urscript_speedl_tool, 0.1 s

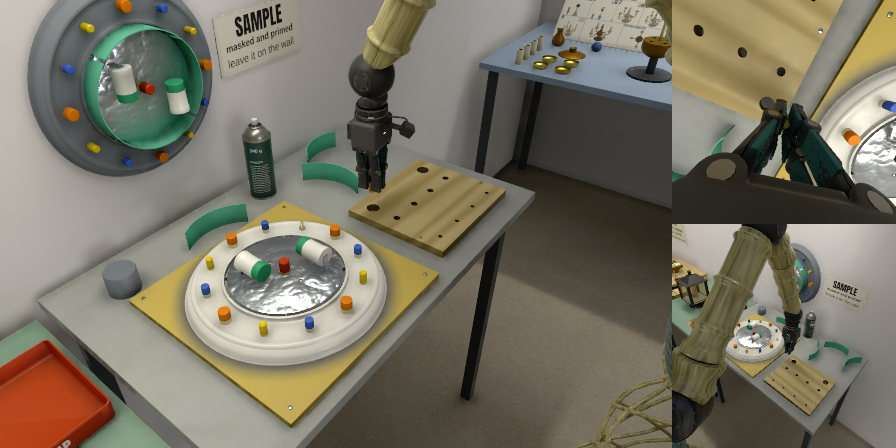R 59 599 969, 1 100 0, -52 0 -86, 6. Base. Camera 691, -2 59 81, 100 3 0

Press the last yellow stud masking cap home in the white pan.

speedl(in_tool([-0.135, 0.209, -0.001, 0.00, 0.00, 0.00]), a=5)
rq_move(255)
set_base([0.000, 0.000, 0.00])
